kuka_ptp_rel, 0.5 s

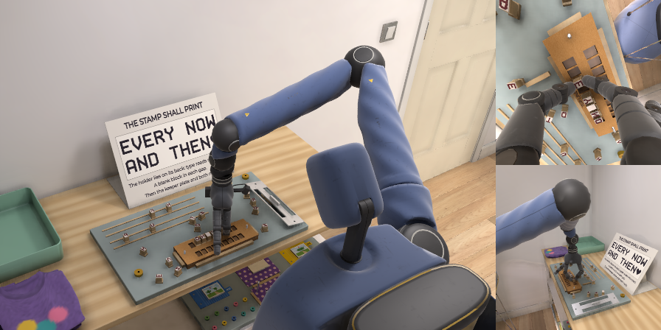R joints 118 26 -117 119 -66 16 29, 644 -65 66, -2 -1 -100, -88 48 2, 64, tips 0 -16 176, 15 16 178, -15 126 155. Torso joints 551. Base. Camera -498 650 1310, 66 -46 -60, -54 -84 6

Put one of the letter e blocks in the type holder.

GRIP(77.3)
SET_thumb({thumb_x 0.0, thumb_y -16.1, thumb_z 2.0})
SET_index({index_x 0.0, index_y 16.2, index_z 2.2})
